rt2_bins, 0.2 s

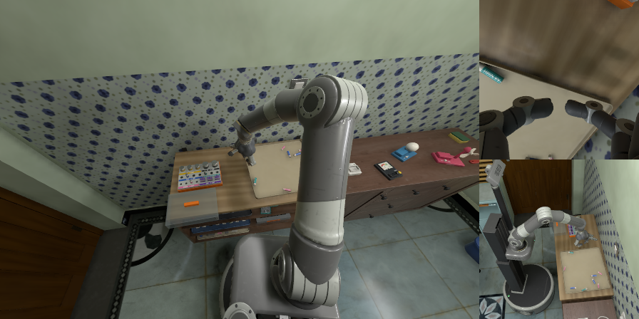R 599 165 932, 15 -5 -99, 81 58 9, 15, tips 0 -20 158, 30 122 159, 0 18 161, -30 125 157. Base. Camera 15 163 1652, 62 4 -78, 7 -100 0

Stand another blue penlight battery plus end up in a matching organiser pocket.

0 141 92 126 121 120 122 230 128 128 128 128 128 128 128 128 128 128 128 128 128 128 128
